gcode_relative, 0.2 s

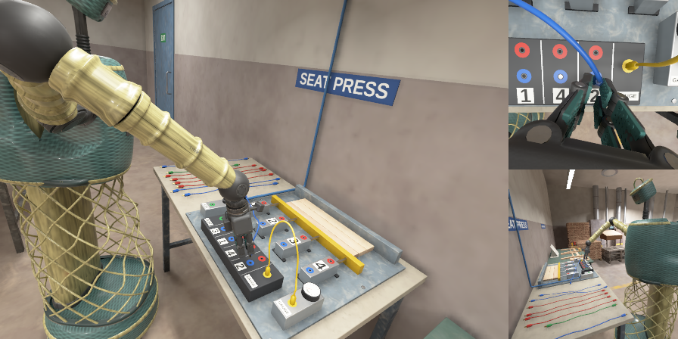R 732 -434 120, 24 7 -97, 28 -96 -1, 14. Base. Camera 688 -1067 649, 6 92 -38, 99 -1 12

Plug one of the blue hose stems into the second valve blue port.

G91 G1 X1.1 Y-2.3 Z-1.6 A0.0 B0.0 C0.0 S0.0
